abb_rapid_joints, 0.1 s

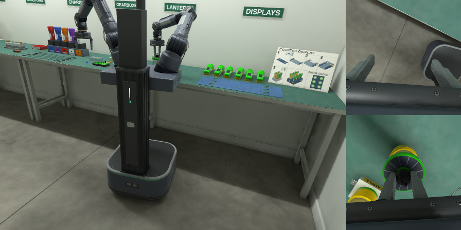R joints -9 61 39 80 -54 72 -150, 488 50 929, 1 0 -100, -56 83 -1, 27. L joints 41 19 -18 87 -5 58 -46, 297 600 963, 0 0 -100, 17 -99 0, 108. Torso joints 528. Base. Camera -1320 -473 1266, 89 18 -43, 22 -97 5
T_ROB_R: MoveAbsJ [-8.8,60.6,38.7,80.0,-53.6,71.7,-150.4], vmax, fine, tool0;
T_ROB_R: g_MoveTo 26.6;
T_ROB_L: MoveAbsJ [41.3,19.5,-18.2,86.6,-5.3,57.7,-45.6], vmax, fine, tool0;
T_ROB_L: g_MoveTo 107.5;
Set_torso [528.2];
Set_base [0.0,0.0,0.0];

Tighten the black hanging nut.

T_ROB_R: MoveAbsJ [-9.3,60.6,37.8,80.2,-53.1,71.1,-146.6], vmax, fine, tool0;
T_ROB_R: g_MoveTo 0.2;
